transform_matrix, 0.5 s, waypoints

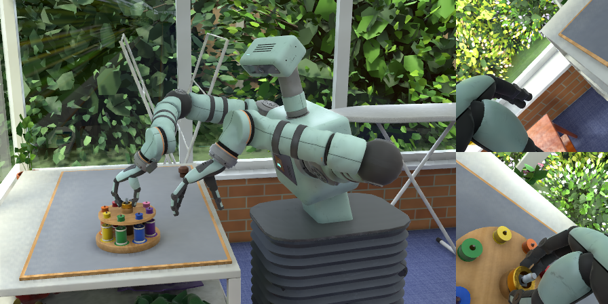R 592 34 120, 0 -1 -100, 91 -42 0, 23, tips 13 21 104, 20 57 105, 5 56 105. L 452 360 212, 0 0 -100, -100 0 0, 81, tips 13 10 103, 18 -89 104, 3 -90 105. Base. Camera 651 1472 634, -22 -94 -25, -97 23 0
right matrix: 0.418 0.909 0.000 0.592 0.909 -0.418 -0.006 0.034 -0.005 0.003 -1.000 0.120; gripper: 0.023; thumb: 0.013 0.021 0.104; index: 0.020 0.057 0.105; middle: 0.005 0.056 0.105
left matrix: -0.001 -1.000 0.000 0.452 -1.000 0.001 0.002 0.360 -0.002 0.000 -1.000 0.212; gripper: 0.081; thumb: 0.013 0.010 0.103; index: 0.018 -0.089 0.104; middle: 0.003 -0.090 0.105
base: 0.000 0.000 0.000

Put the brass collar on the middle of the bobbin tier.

right matrix: 0.426 0.905 -0.001 0.591 0.905 -0.426 -0.007 0.033 -0.007 0.002 -1.000 0.128; gripper: 0.036; thumb: 0.012 0.012 0.104; index: 0.020 0.066 0.106; middle: 0.006 0.066 0.105
left matrix: -0.001 -1.000 0.000 0.452 -1.000 0.001 0.003 0.360 -0.003 0.000 -1.000 0.212
